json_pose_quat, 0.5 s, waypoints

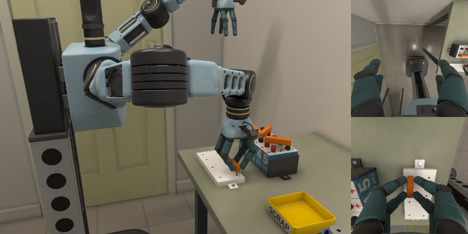R 387 -315 48, 0 0 -100, -100 -1 0, 13, tips 19 -12 131, 19 17 131, -19 15 131, -19 -13 131. L 550 151 360, 0 0 -100, 0 -100 0, 112, tips 19 66 131, 19 -66 131, -19 -66 131, -19 66 131. Base. Camera 55 -945 434, 24 91 -34, 96 -26 -2
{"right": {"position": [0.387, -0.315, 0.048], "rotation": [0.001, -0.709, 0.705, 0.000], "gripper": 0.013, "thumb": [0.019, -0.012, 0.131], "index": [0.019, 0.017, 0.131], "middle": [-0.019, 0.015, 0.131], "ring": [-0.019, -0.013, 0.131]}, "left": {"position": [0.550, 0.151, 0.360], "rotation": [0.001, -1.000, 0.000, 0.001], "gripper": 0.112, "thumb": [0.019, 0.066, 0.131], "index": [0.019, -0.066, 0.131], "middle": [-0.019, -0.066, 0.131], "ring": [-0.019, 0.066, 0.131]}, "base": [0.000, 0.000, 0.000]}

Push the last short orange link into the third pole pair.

{"right": {"position": [0.443, -0.302, 0.136], "rotation": [-0.002, -0.706, 0.708, -0.001], "gripper": 0.000, "thumb": [0.019, 0.020, 0.110], "index": [0.019, -0.029, 0.097], "middle": [-0.019, -0.030, 0.095], "ring": [-0.019, 0.030, 0.096]}, "left": {"position": [0.549, 0.151, 0.360], "rotation": [0.001, -1.000, 0.000, 0.000]}}
